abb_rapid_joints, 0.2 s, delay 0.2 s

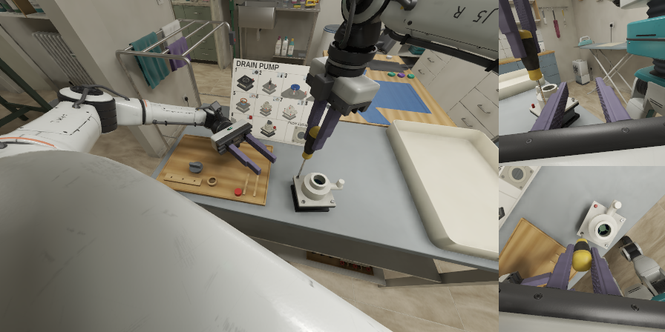R joints 107 -3 -96 64 -71 91 -75, 480 65 235, 0 0 -100, -63 -78 0, 29. L joints 67 58 -96 79 -7 81 63, 400 156 164, -26 -96 -5, -96 26 0, 50. Torso joints 375. Base. Head 32 52. Camera 132 39 527, 52 32 -79, 53 -85 0
T_ROB_R: MoveAbsJ [107.5,-3.5,-96.2,63.7,-70.9,91.4,-74.6], vmax, fine, tool0;
T_ROB_R: g_MoveTo 28.6;
T_ROB_L: MoveAbsJ [67.0,57.7,-95.9,78.7,-6.8,81.3,63.1], vmax, fine, tool0;
T_ROB_L: g_MoveTo 49.8;
Set_torso [375.2];
Set_base [0.0,0.0,0.0];
Set_head [32.0,52.3];

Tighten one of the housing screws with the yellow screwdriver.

T_ROB_R: MoveAbsJ [110.8,-3.6,-102.2,64.7,-65.5,87.5,-22.3], vmax, fine, tool0;
T_ROB_R: g_MoveTo 18.7;
T_ROB_L: MoveAbsJ [67.1,57.7,-95.8,78.7,-6.8,81.4,63.2], vmax, fine, tool0;
Set_torso [374.2];
